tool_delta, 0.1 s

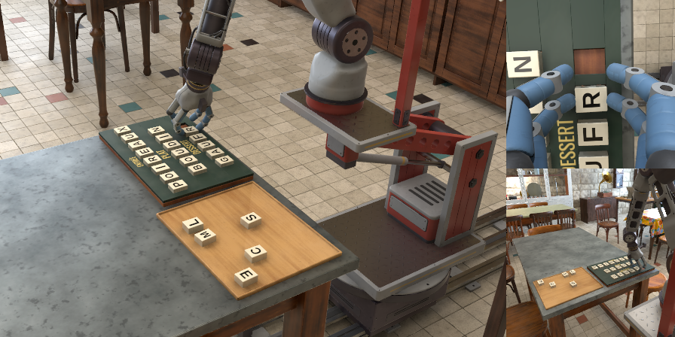R -142 895 1691, -21 92 33, 85 0 53, 34, tips 18 -25 147, 18 25 146, -18 26 147, -18 -25 147. Base. Camera 936, 2 52 85, 100 -4 0

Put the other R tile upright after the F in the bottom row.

R500500500500500500506t500496500i500504500m500498499r500500499 B500500500
